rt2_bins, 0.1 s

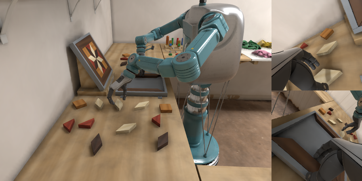R 404 -60 44, 1 -13 -99, 1 99 -13, 44, tips 15 17 124, 21 76 125, 4 76 125. L 525 326 42, 0 0 -100, -82 -57 0, 52, tips 15 -13 124, 21 -80 125, 4 -80 125. Base. Camera 390 1122 519, 5 -88 -47, -100 -5 0

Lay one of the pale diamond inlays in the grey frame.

0 129 125 136 129 128 122 118 128 128 128 128 128 128 128 128 128 128 127 123 128 128 128 118 128 128 128 128 128 128 128 128 128 128 128 128
